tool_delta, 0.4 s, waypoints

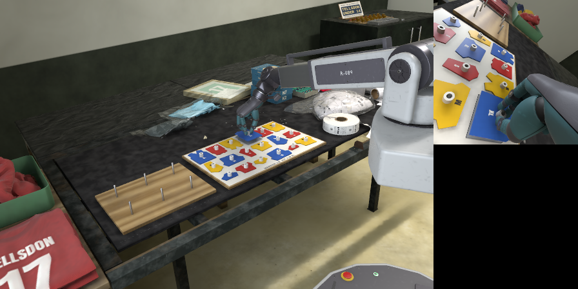R 77 617 1359, 0 100 0, -96 0 -28, 7, tips 16 37 122, 24 61 123, 6 57 123, -8 29 67, -17 31 59. Base. Camera 662, -4 44 90, 100 8 0

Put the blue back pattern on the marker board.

R500500516500500500498t500500500r500500500l501500500 B500500500
